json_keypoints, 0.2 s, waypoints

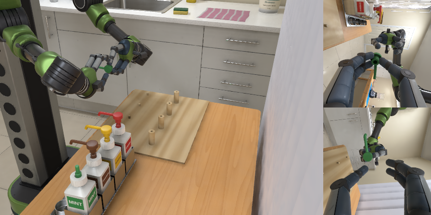R 389 -173 999, -1 100 0, 0 0 100, 40, tips 0 -29 145, 12 28 146, -12 28 146. L 376 -105 978, -8 -98 -16, -3 -15 99, 10, tips 0 12 144, 12 -15 147, -12 -16 147. Base. Camera 856 -996 1394, -27 82 -50, 95 32 1
{"right": {"points": [389.9, -293.4, 998.3, 389.1, -173.3, 968.9, 389.1, -173.5, 1028.5], "thumb": [0.0, -29.0, 145.4], "index": [11.5, 27.9, 146.3], "middle": [-11.5, 27.7, 146.4]}, "left": {"points": [385.6, 13.3, 997.2, 375.1, -107.1, 993.3, 376.1, -102.5, 963.4], "thumb": [0.0, 11.8, 144.5], "index": [11.5, -15.4, 147.1], "middle": [-11.5, -15.8, 147.3]}, "base": [0.0, 0.0, 0.000]}

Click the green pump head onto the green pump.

{"right": {"points": [389.9, -293.4, 998.3, 389.1, -173.3, 968.8, 389.1, -173.5, 1028.5], "index": [11.5, 28.0, 146.2], "middle": [-11.5, 27.7, 146.3]}, "left": {"points": [388.0, 22.8, 1001.2, 387.2, -97.4, 1008.1, 387.2, -96.9, 988.1], "thumb": [0.0, 4.1, 141.4], "index": [11.5, -6.6, 143.5], "middle": [-11.5, -7.3, 144.2]}, "base": [0.0, -0.1, 0.000]}
